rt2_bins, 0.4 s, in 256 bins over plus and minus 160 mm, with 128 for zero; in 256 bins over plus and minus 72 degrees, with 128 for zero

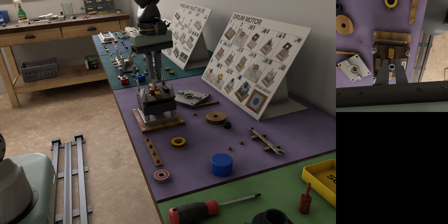R 479 194 168, 0 0 -100, -99 -17 0, 11. Camera 300 -566 442, 24 86 -46, 95 -30 -7

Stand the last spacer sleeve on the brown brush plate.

0 100 180 141 128 128 128 255
